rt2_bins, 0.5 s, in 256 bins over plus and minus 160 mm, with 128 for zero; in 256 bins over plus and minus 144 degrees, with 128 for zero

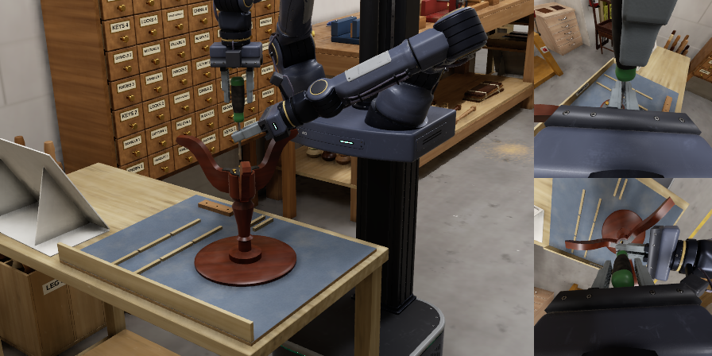R 531 -7 419, -1 -1 -100, -50 87 0, 41. L 533 -11 327, 42 -81 -42, -88 -47 2, 5. Base. Camera 1725 1027 848, -72 -58 -37, -62 79 -3

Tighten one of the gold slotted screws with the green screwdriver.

0 127 126 128 128 128 164 160 128 128 128 128 128 128 255 128 128 128
